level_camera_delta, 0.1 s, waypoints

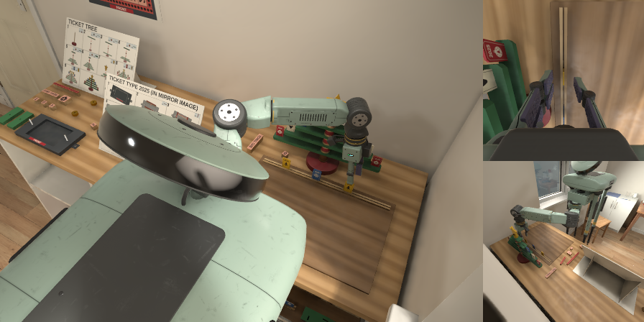R 364 882 768, 15 99 -8, -49 0 -87, 37. Base. Camera 986, 0 73 69, 100 0 0

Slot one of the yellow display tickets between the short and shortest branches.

R498505501500500499500 B500500500
